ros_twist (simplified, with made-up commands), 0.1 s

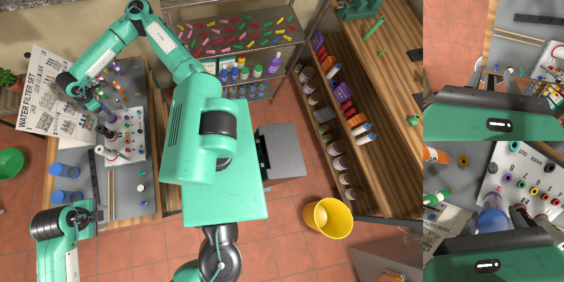R 563 -360 1033, 0 1 -100, -62 78 1, 69. L 465 118 1130, 0 0 -100, 11 -99 0, 50. Base. Camera 73 113 1836, -2 -31 -95, -99 10 -1

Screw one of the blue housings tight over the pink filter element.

right_twist: {linear: {x: 0.000, y: 0.000, z: 0.000}, angular: {x: -0.03, y: -0.02, z: 2.03}}
right_gripper: {position: 0.069}
left_twist: {linear: {x: 0.000, y: 0.000, z: 0.000}, angular: {x: 0.00, y: 0.00, z: 0.00}}
left_gripper: {position: 0.050}
cmd_vel: {linear: {x: 0.000, y: 0.000}, angular: {z: 0.00}}
